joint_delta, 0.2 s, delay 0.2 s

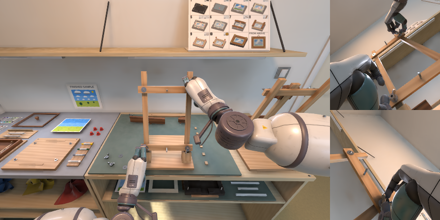R joints 106 58 -87 132 -27 -58 71, 741 -110 1239, 97 -1 -26, 23 50 83, 3, tips 25 41 133, 27 72 135, 9 56 81. L joints 64 50 -84 128 -70 -78 96, 629 98 978, 97 -1 -26, -26 10 -96, 14, tips 24 -34 133, 26 -82 135, 8 -55 93. Torso joints 459. Base. Head 0 30. Camera 217 0 1442, 87 0 -50, 0 -100 0

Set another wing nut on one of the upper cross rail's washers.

R500499502498506501503498t500504499i500497499m500500500 Lt500500500i500500500m500500500 B500500500
